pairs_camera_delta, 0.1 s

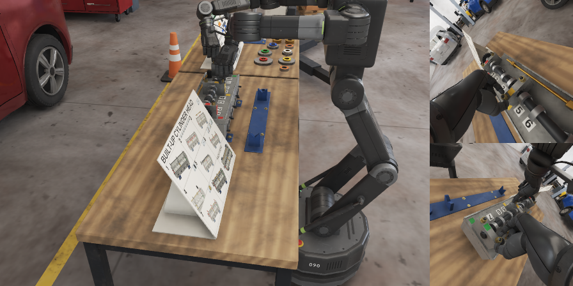R -3 -371 1795, 1 84 54, 25 52 -82, 8, tips 15 30 124, 16 63 126, 7 43 74, -10 40 66, -22 39 59. L 30 -260 1624, 1 84 55, 42 -50 75, 8, tips 15 -30 124, 15 -63 126, 6 -43 74, -10 -40 66, -22 -39 59. Base. Camera 860, -1 -84 -55

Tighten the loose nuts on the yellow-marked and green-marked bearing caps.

R: position x=+0 y=-1 z=-1 rotation rx=+0.0 ry=-16.9 rz=-10.7 grip=-1 thumb thumb_x=+0 thumb_y=+0 thumb_z=+0 index index_x=+0 index_y=+0 index_z=+0 middle middle_x=+0 middle_y=+0 middle_z=-1 ring ring_x=+0 ring_y=+0 ring_z=+0 little little_x=+0 little_y=+0 little_z=+0 | L: position x=-1 y=-1 z=-1 rotation rx=-0.3 ry=-16.3 rz=-10.7 grip=+1 thumb thumb_x=+0 thumb_y=+0 thumb_z=+0 index index_x=+0 index_y=+0 index_z=+0 middle middle_x=+0 middle_y=+0 middle_z=+0 ring ring_x=+0 ring_y=+0 ring_z=+0 little little_x=+0 little_y=+0 little_z=+0 | base forward=+0 left=+0 turn_left=+0.0
